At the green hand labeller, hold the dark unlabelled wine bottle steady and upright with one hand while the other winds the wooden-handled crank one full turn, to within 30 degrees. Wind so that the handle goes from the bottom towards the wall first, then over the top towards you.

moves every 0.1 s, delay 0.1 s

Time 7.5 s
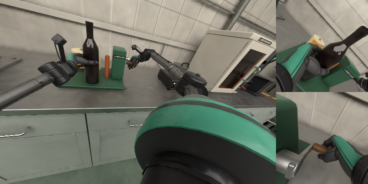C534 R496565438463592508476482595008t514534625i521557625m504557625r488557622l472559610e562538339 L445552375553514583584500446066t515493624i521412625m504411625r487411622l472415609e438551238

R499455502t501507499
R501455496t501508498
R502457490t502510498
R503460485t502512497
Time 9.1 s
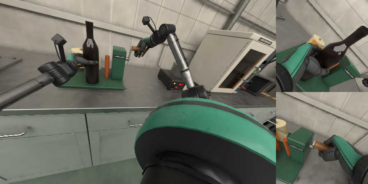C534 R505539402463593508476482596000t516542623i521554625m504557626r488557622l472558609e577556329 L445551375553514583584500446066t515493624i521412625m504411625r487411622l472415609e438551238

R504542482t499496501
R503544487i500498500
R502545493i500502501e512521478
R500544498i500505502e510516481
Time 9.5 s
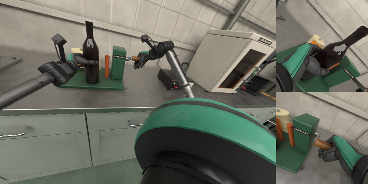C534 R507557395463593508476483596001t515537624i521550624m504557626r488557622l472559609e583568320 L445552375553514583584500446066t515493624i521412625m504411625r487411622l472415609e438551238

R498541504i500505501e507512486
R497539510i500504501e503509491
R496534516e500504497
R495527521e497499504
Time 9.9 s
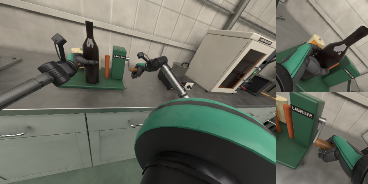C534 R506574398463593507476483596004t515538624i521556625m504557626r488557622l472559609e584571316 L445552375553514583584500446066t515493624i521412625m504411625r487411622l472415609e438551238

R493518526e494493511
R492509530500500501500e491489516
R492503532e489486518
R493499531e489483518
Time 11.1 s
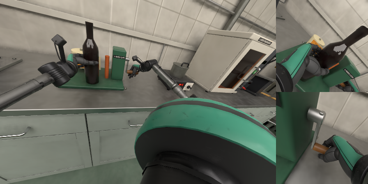C534 R500580419463592508476482595007t514535625i521557625m504557626r488557622l472559609e577562327 L445552375553514583584500446066t515493624i521412625m504411625r487411622l472415609e438551238

R501498498t501493499i500510500m500510500r500508499l500508500 Lt500496500i500502500m500501500r500501500l499500500
R501498496t501485499i500515500m500513500r500511499l500512501 Lt500501500i500499500m500499500r500499500l500499500
R501500495t501479499i500517500m500513500r500513500l498516500 Lt500501500i500498500m500498500r500498500l501498500
R501498496t500480500i500517500m500515500r500516501l499518500 L499499497t500501500i500498500m500498500r500497500l501497500
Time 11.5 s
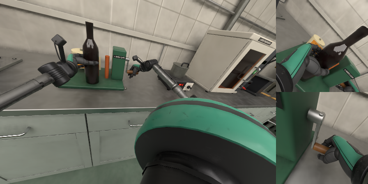C534 R501580418463592508476482595027t515526624i521568625m504568626r487566621l472569610e577562327 L444552375553514583584500446070t515496624i521410625m504410625r487411622l472414609e438551238

R503489497t500485500i500514500m500516500r500513501l500516500 L495499491t500501500i500498500m500497500r500497500l501499500
R505479496r500513500 L489498483t500508500i500493500m500493500r500493500l500493498
R507468495t500497500 L483496475t500512500i500491501m500489500r500490500l500488496e470498477
R510460494 L480495469t500514499i500488499m500487500r500487500l500486494e466495471
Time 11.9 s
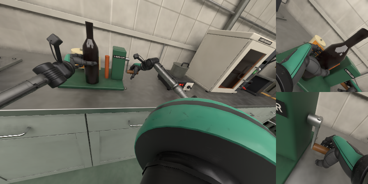C534 R502574417463592507476483596061t515509624i521585626m504585626r487583622l472588610e578562327 L442551370553514584584500446081t515501625i521405626m504404625r487405622l472408608e430552232

R512455493 L477495465t500509498i500492498e466497467
R515454493 L477493463l499494497e470501465
R518455492 L477490463
R519459491 L479487467i500497499
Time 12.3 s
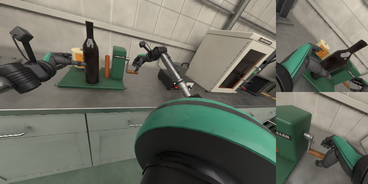C534 R508556414462592508476482595062t515508624i521585625m504585626r487586622l472588610e577559328 L432549355553514584585500447096t515512623i521398625m504394625r487394622l472397603e417552217

R518469491500500499500 L483488474
R514479494 L489489482
R508490497 L495494492
hold
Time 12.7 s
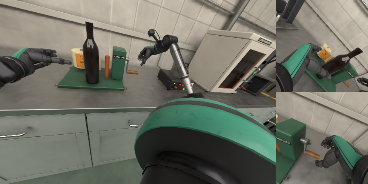C534 R515544411463593508476482595062t515508624i521585625m504585626r487586622l472588610e576558329 L426544346553513584584500446096t515513623i521396625m504394625r487394622l472396602e412549210

hold
L500499500
hold
hold
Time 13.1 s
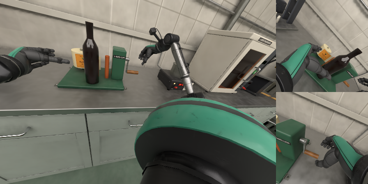C534 R515544410463593507476483595062t515508624i521585625m504585626r487586622l472588610e576558329 L426544346553514583584500446096t515513623i521396625m504394625r487394622l472396602e412549209

L500499499
R500500500
hold
hold
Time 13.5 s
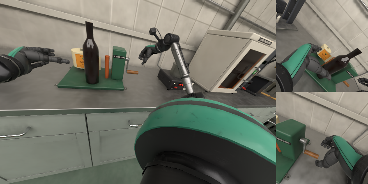C534 R515544411463593507476483595062t515508624i521585625m504585626r487586622l472588610e576558329 L426544345553514583584500446096t515513623i521396625m504394625r487394622l472396602e412548209

hold
L500499500
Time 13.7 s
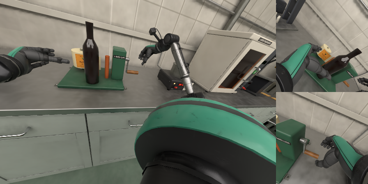C534 R515544411463593507476483595062t515508624i521585625m504585626r487586622l472588610e576558329 L426544345553514583584500446096t515513623i521396625m504394625r487394622l472396602e412548209

done
